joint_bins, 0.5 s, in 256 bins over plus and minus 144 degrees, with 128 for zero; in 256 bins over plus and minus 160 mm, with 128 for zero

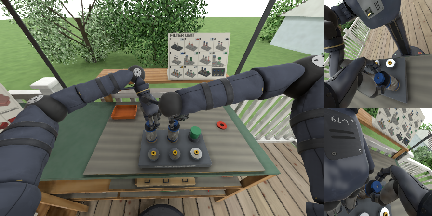R joints 110 18 -106 118 71 -93 123, 469 -37 1019, 1 0 -100, 92 -40 1, 42, tips 16 18 124, 24 75 125, 6 75 125, -10 40 66, -21 40 59. L joints 87 31 -81 87 124 -93 -82, 460 78 1019, 0 0 -100, 78 62 0, 43, tips 15 -18 124, 24 -76 125, 6 -75 125, -10 -41 66, -21 -40 59. Torso joints 690. Base. Head 3 42. Camera 133 4 1408, 74 4 -67, 5 -100 0

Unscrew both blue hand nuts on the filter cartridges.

128 129 128 128 128 129 126 68 128 129 128 128 121 128 128 120 128 128 128 128 128 128 128 128 129 128 128 128 129 129 38 128 117 128 127 132 128 128 133 128 128 128 128 128 128 128 128 128 128 128 128 128
